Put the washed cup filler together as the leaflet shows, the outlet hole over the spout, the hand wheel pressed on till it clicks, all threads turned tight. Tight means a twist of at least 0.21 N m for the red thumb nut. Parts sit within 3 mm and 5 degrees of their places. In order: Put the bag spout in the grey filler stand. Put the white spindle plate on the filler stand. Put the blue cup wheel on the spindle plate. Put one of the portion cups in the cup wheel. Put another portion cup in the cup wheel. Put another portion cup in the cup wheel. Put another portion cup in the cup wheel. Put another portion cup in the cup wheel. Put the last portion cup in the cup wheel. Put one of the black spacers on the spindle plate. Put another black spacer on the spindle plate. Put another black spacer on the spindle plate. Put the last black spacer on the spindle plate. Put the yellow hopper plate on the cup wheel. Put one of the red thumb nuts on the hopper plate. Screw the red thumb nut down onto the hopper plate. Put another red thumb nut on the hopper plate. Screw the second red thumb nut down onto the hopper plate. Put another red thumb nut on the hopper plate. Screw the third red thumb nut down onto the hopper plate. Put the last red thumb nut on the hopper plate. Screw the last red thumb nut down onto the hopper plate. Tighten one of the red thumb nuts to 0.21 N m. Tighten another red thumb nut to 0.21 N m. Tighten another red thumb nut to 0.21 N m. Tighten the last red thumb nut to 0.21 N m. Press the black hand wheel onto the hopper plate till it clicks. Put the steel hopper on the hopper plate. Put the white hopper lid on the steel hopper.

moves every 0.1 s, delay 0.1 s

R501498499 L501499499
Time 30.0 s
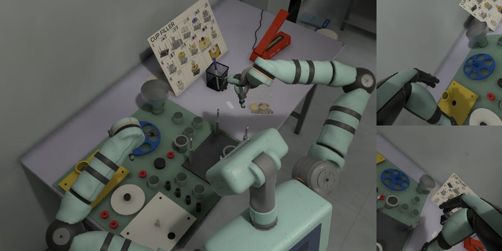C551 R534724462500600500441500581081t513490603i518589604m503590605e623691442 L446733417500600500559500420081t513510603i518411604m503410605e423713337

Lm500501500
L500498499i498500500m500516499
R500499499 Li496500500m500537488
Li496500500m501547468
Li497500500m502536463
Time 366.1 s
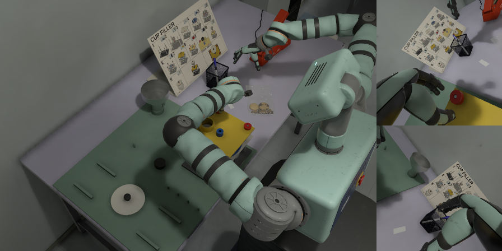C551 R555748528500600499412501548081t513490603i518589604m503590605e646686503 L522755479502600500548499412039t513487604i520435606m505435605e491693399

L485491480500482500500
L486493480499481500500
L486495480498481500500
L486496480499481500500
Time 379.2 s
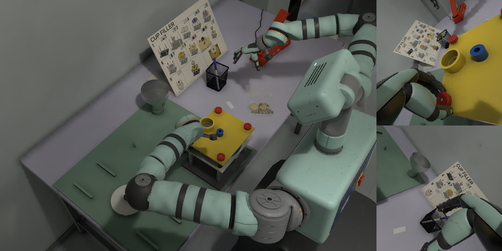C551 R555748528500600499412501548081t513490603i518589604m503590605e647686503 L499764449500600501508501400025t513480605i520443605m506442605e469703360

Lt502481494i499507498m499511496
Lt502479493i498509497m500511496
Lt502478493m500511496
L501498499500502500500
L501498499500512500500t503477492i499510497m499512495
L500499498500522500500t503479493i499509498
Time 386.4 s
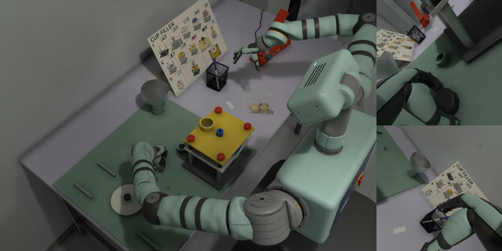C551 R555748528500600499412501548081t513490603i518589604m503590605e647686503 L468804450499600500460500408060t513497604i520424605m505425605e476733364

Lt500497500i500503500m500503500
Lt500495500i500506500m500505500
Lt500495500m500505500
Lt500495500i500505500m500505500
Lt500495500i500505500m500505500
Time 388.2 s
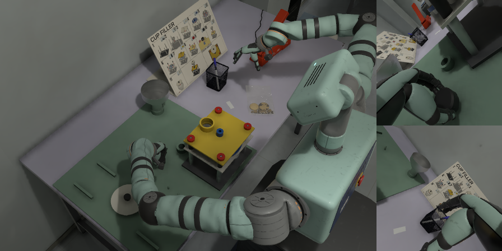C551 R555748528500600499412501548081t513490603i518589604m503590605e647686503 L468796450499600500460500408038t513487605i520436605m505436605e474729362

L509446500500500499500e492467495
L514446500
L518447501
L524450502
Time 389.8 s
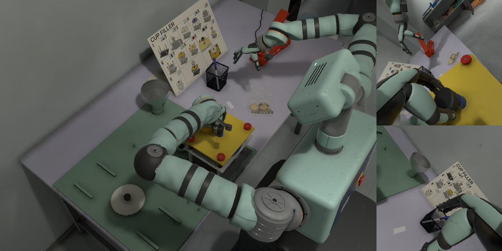C551 R555748528500600499412501548081t513490603i518589604m503590605e646686503 L524755456499600500460500408038t513487605i520436605m505436605e475692375

hold
hold
hold
hold
L500500499
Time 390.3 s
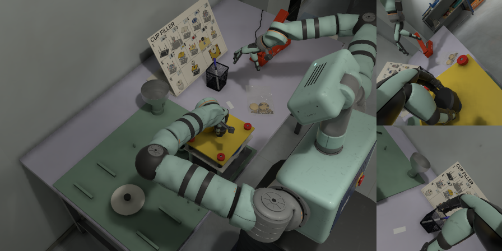C551 R555748528500600499412501548081t513490603i518589604m503590605e646686503 L526757456500600500460500408038t513487605i520436605m505436605e475694376

L499501498501500500500
L499502498
L500502498
L501503499
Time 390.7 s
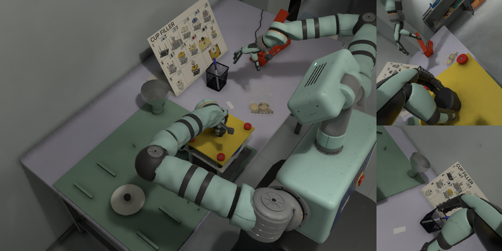C551 R555748528500600499412501548081t513490603i518589604m503590605e646686503 L525758456500600501460501408038t513487605i520436605m505436605e475695376

L501503499
L500503499
L500503498
L500503498
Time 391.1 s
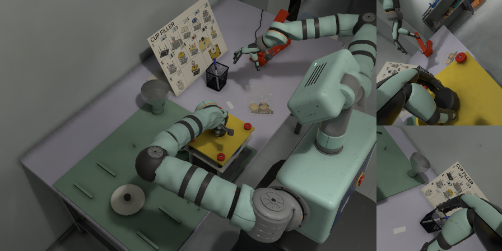C551 R555748528500600499412501548081t513490603i518589604m503590605e646686503 L525760456499600501460501408038t513487605i520436605m505436605e475696376

L500503499
hold
hold
hold
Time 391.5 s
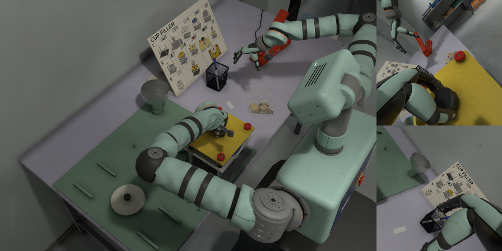C551 R555748528500600499412500548081t513490603i518589604m503590605e646686503 L525761456500600501460501408038t513487605i520436605m505436605e475697376

L500501499
L500502499
L500504498
L500506498
L500507499
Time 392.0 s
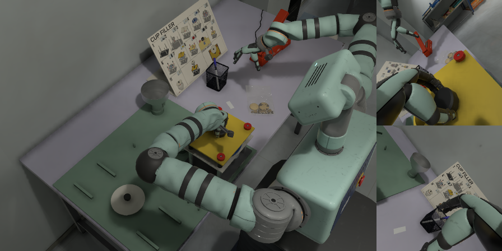C551 R555748527500600499412500548081t513490603i518589604m503590605e646686503 L525761456499600501460501408038t513487605i520436605m505436605e475697376

L500509499
L500510499
L500511499
L500511499
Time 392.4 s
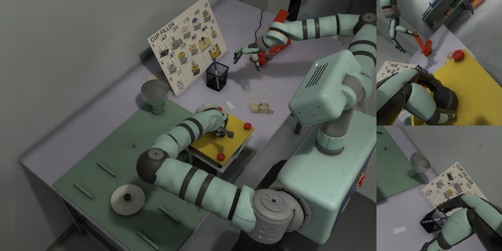C551 R555748527500600499412500548081t513490603i518589604m503590605e646686503 L526763456499600501460501408036t513486604i520437605m505438605e475698377

hold
L499499499
hold
hold
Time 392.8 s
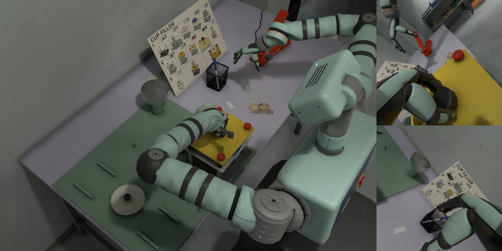C551 R555748528500600499412501548081t513490603i518589604m503590605e646687503 L525763456500600501460501408036t513486604i520437605m505437605e475699377

hold
hold
hold
R500499499
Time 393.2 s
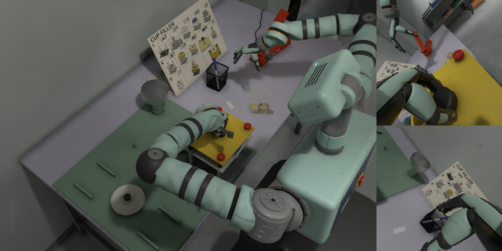C551 R555748528500600499412501548081t513490603i518589604m503590605e646686503 L525763456500600501460501408036t513486604i520437605m505437605e475698377

L500499499
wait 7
Lt502472492i499514497m499513495
Lt500488498i499506499m500506498
L500500498t500501500i500499500m501500500
Lt500501500m501499500
Lt500501500i500498500m500498500
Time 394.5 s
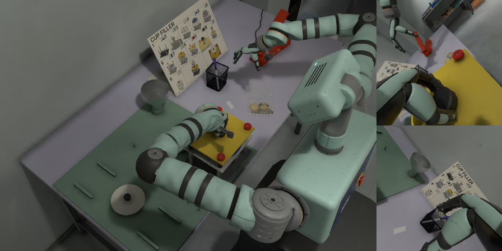C551 R555748528500600499412501548081t513490603i518589604m503590605e646686503 L525763456500600501460501408040t513488604i520436605m506436605e475698376

Lt500501500i500498500m500498500
Lt500504500i500496500m500496500
Lt500509500i499489500m500491500
Lt500510500i500488500m500488500
Li500492500
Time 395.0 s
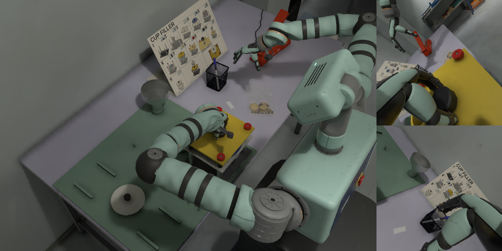C551 R555748528500600499412501548081t513490603i518589604m503590605e646686503 L525763456500600501460501408053t513494605i520428605m506429605e475699376

Lt500503500i500497500
hold
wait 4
L500498499
L500491499
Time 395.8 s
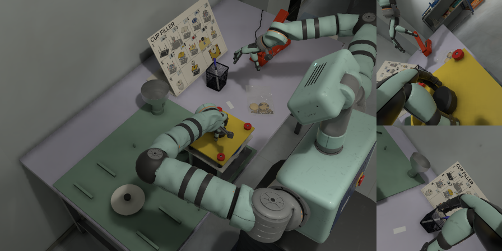C551 R555748528500600499412501548081t513490603i518589604m503590605e646686503 L525763456500600501460501408064t513499605i520422605m506422605e475699376

L498482500
L493473503501498498500
L489467506502495496500
L485465507503492492500
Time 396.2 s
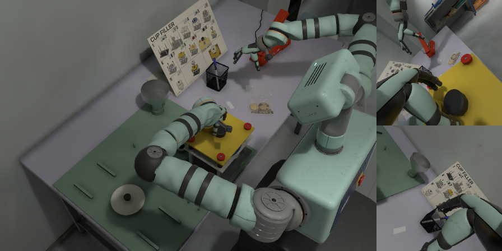C551 R555748528500600499412501548081t513490603i518589604m503590605e646686503 L523754457502600502462502407064t513499605i520422605m506422605e475694375

L483466508504489490500
L482467509505488489500
L482468509505488488500
L481468510505487488500
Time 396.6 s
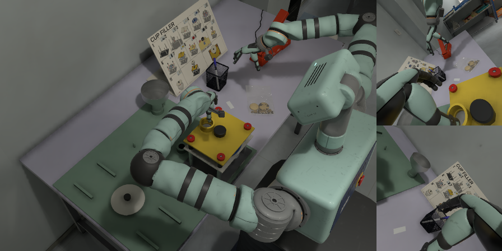C551 R555748528500600499412501548081t513490603i518589604m503590605e646686503 L516740462516598509479512403064t513499605i520422605m506422605e473690370

L481468510505487488500
L481469510505488489500
L480470510505488489500
L481472510504490491500
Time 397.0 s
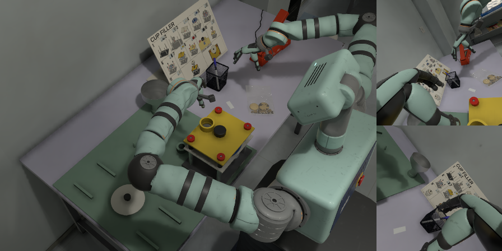C551 R555748528500600499412501548081t513490603i518589604m503590605e647686503 L508726468531593520500521402064t513499605i520422605m506422605e472688366

L482474510503493494500
L486481508502496497500
L491489505
L495495502
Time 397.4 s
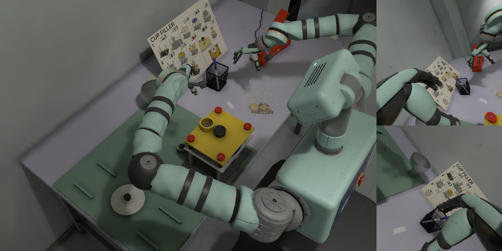C551 R555748528500600499412501548081t513490603i518589604m503590605e647686503 L501717472536590526511524403064t513499605i520422605m506422605e472687366

hold
hold
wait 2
R500500499 L500500498
R500505499e498509502 L500505499e498511502
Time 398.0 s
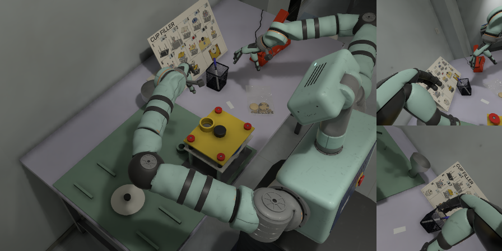C551 R555748528500600499412501548081t513490603i518589604m503590605e646686503 L500717473536590526511524404064t513499605i520422605m506422605e473687366

R500512499e498518503 L500512499500500499500e495523504
R499519499500500499500e498524504 L499519499e493532504
R499523499e497525504 L498523500e492534504
R500524499e498525503 L500524499500500500500e492533504
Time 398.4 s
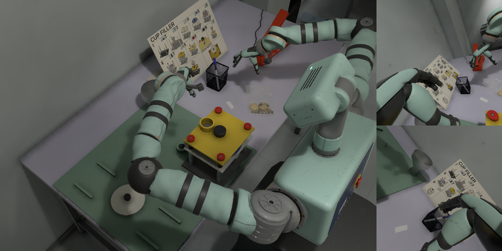C551 R555754528501600499412501548081t513490603i518589604m503590605e646693504 L500722473536589526511523403064t513499605i520422605m506422605e471696367

R500520499500500500500e499523502 L501521498e492531504
R501519498e498522502 L501520498e492529504
R501519498e498522502 L501519498e492529505
R500520499e498522502 L500520499e492529505
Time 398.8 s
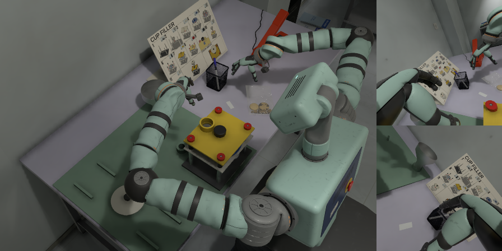C551 R555765528501600499412502548081t513490603i518589604m503590605e646703505 L500733473536589526512523403064t513499605i520422605m506422605e467709368

R500519499499500500500e497521502 L500519499e492528505
R500519498e498520501 L500519498e492528505
R500518498e497518501 L501518498e492528505
R501516499e497516500 L501517498e492526505
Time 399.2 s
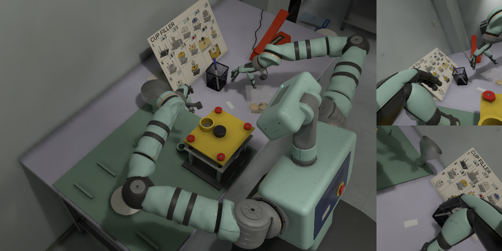C551 R555775528501600498412502548081t513490603i518589604m503590605e646711505 L499743473536589526512523403064t513499605i520422605m506422605e463721370

R501516498e497514499 L502516498e492526505
R501514498501500501500e497512498 L502514498e492526505
R501509498e497507495 L502509497e492521505
R501501498e497502495 L502501497e495513504
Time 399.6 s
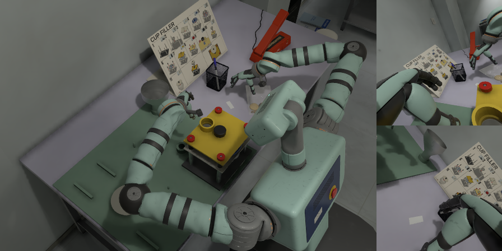C551 R555783528501600499412501548081t513490603i518589604m503590605e645716504 L500751473536589526512523403064t513499605i520422605m506422605e460733372

R501498498 L502497497
L501496498501500501500
hold
R501500499
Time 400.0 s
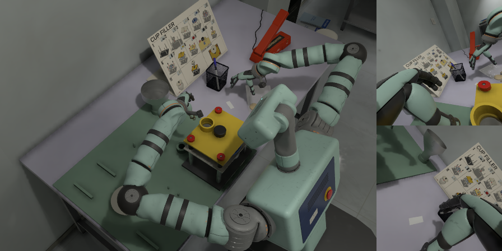C551 R555783528500600499412501548081t513490603i518589604m503590605e645716501 L500751473536590527511524404064t513499605i520422605m506422605e458735372

hold
L496501500
L492502502
L486507505500499498500
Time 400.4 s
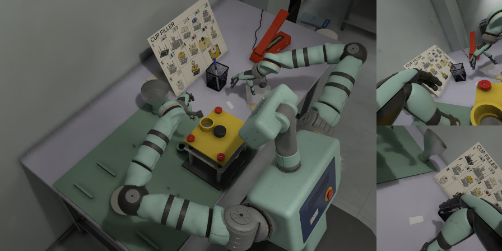C551 R555783528500600499412501548081t513490603i518589604m503590605e645716502 L500751473536590527511524404064t513499605i520422605m506422605e458735372

L479514508501497497500
L476518509503493494500
L476518509504489490500
L478517508505488489500
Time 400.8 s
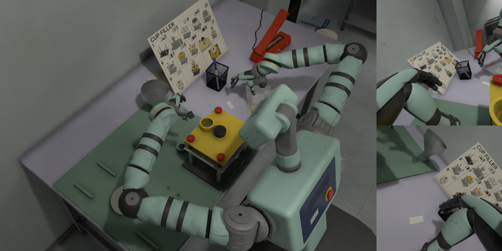C551 R555783528500600499412501548081t513490603i518589604m503590605e645716502 L491757477539587530518525405064t513499605i520422605m506422605e458741372

L480517507505487489500
L480517507505487488500
L480518508505487488500
L480518508505487488500
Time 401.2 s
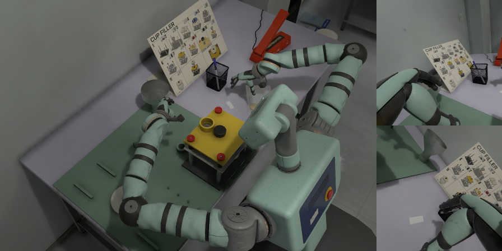C551 R555783528500600499412501548081t513490603i518589604m503590605e645716502 L482765482547577544540526412064t513499605i520422605m506422605e457750370

L481517508505487488500
L482517508505487489500
L481518509505487489500
L482518509505487488500
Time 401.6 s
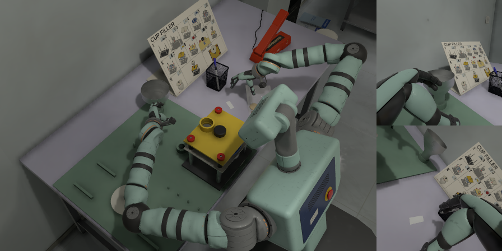C551 R555783528500600499412501548081t513490603i518589604m503590605e645716502 L473772486550564558560522423064t513499605i520422605m506422605e459760370

L482518509505487488500
L482518509505487489500
L483518510505487489500
L483518511505486488500
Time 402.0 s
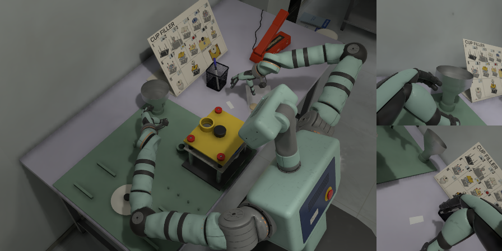C551 R555783528500600499412501548081t513490603i518589604m503590605e645716502 L465781491548551571577514438064t513499605i520422605m506422605e463772372

L483517511505486488500
L484518513505488490500
L484520517504490491500
L488517517503493494500
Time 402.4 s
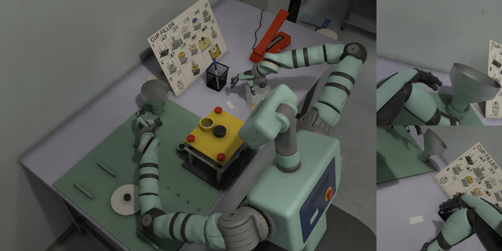C551 R555783528500600499412501548081t513490603i518589604m503590605e645716502 L457789498542538583589503454064t513499605i520422605m506422605e470784378

L494511515
L499505509
L500500503
hold
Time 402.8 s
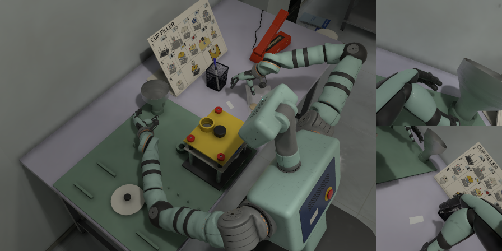C551 R555783528500600499412501548081t513490603i518589604m503590605e645716502 L454795504539533586591499459064t513499605i520422605m506422605e475786385

hold
L505499507499499501500
L510500515
L512501519
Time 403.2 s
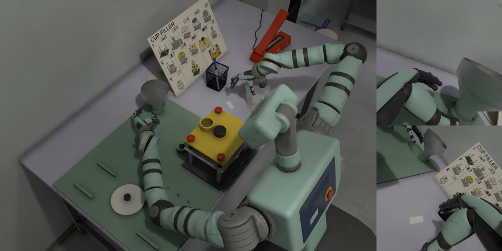C551 R555783528500600499412501548081t513490603i518589604m503590605e645716502 L454795506538534586592500460064t513499605i520422605m506422605e476786387

L511503520
L510503519
L509503517
L508502515
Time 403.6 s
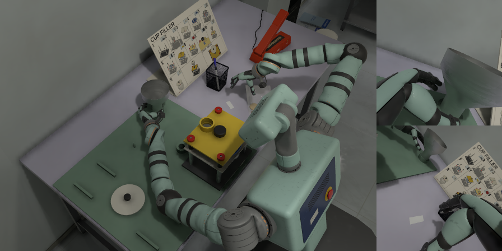C551 R555783528500600499412501548081t513490603i518589604m503590605e645716502 L459797515538534586592500460064t513499605i520422605m506422605e481784396

L507501512
L504499506
hold
hold
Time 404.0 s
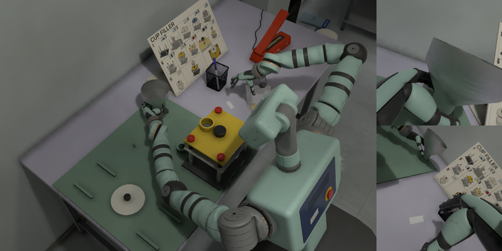C551 R555783528500600499412501548081t513490603i518589604m503590605e645716502 L461798521538534586592500460064t513499605i520422605m506422605e485782402

hold
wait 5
Lt500495500i500505500m500505500
hold
Lt500495500i500505500m500505500
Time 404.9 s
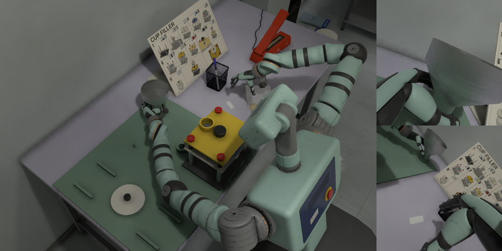C551 R555783528500600499412501548081t513490603i518589604m503590605e645716502 L461798521537535586592500460060t513497605i520425605m506424605e485782402

Lt500495500i500505500m500505500
Li500505500m500505500
Lt499496500i500505500m500505500
Lt499496500i500505500m500505500
